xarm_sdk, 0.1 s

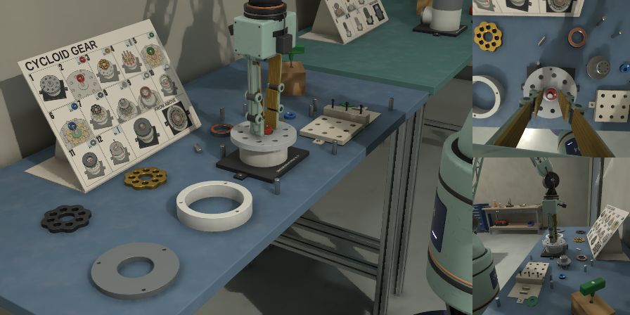R 537 -9 100, 0 0 -100, -50 -87 0, 42. Base. Camera 363 1304 653, 16 -88 -44, -99 -17 -2
arm.set_servo_cartesian([536.7, -8.9, 99.6, -180.0, -0.1, -30.1])
arm.set_gripper_position(204)
base.move(0.0, 0.0, 0.0)

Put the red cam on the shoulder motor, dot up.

arm.set_servo_cartesian([539.8, -9.4, 114.6, -180.0, -0.1, -30.6])
arm.set_gripper_position(396)
base.move(0.0, -0.1, 0.0)
